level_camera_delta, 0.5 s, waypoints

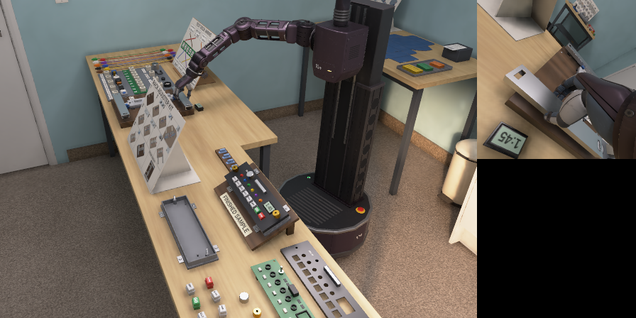R -267 884 1864, -2 100 3, -91 -1 -42, 31, tips 13 18 104, 18 61 105, 4 61 105, -8 34 48, -17 32 46. Base. Camera 1707, 0 55 83, 100 0 0

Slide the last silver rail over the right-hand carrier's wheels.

R493499517500500500485t505541481i499477492m500479491r500500500l500500500 B500500500
